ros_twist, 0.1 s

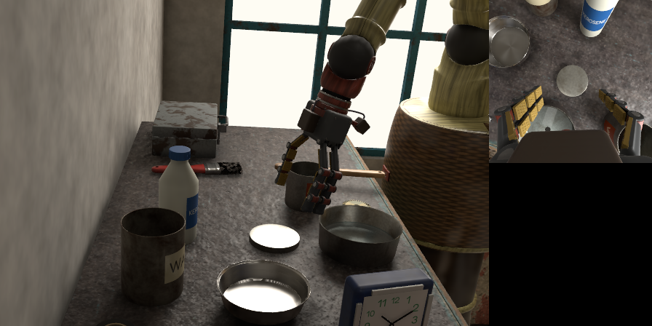R 526 474 98, 29 10 -95, 36 -93 1, 118. Camera 701 1503 561, -6 -93 -36, -100 4 7

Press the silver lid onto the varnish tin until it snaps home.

twist: {linear: {x: 0.001, y: -0.001, z: 0.000}, angular: {x: 0.00, y: 0.00, z: 0.00}}
gripper: {position: 0.118}
